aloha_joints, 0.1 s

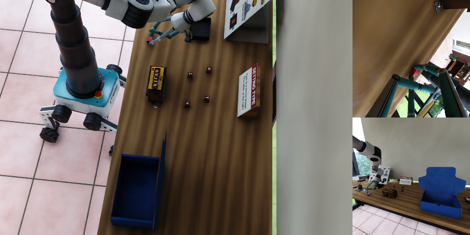R joints 68 -3 -109 60 113 -93 -131, 364 47 8, -68 -18 -71, -69 -16 70, 46, tips 0 54 154, 16 8 200, -16 9 200. Torso joints 478. Base. Camera 761 -1141 1568, -11 47 -87, 97 26 2
[1.179, -0.051, -1.897, 1.041, 1.965, -1.630, -2.291, 0.27, 0.000, 0.054, 0.154, 0.016, 0.008, 0.200, -0.016, 0.009, 0.200, 0.478, 0.000, 0.000, 0.000]

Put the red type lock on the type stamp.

[1.272, 0.014, -1.931, 1.230, 1.953, -1.605, -2.020, 0.18, 0.000, 0.053, 0.154, 0.009, 0.006, 0.199, -0.010, 0.008, 0.198, 0.478, 0.000, 0.000, 0.000]
